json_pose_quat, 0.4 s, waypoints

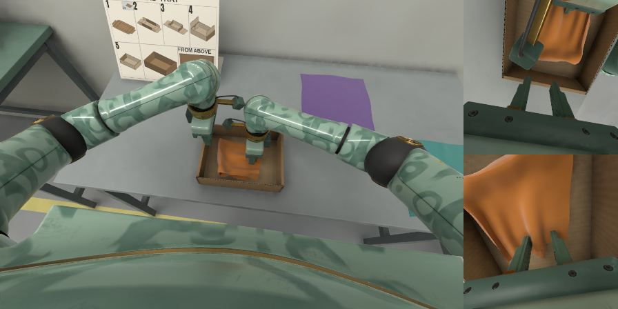R 419 -24 800, -8 -1 -100, 100 2 -8, 34. L 421 112 899, 1 -1 -100, -100 0 -1, 33. Base. Head 7 63. Camera 113 8 1400, 45 5 -89, 12 -99 0
{"right": {"position": [0.419, -0.024, 0.800], "rotation": [0.028, -0.700, -0.713, 0.032], "gripper": 0.034}, "left": {"position": [0.421, 0.112, 0.899], "rotation": [0.001, -0.708, 0.707, -0.006], "gripper": 0.033}, "base": [0.000, 0.000, 0.000], "head": [0.120, 1.099]}

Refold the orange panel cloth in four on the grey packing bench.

{"right": {"position": [0.425, -0.024, 0.798], "rotation": [0.027, -0.700, -0.713, 0.031], "gripper": 0.023}}
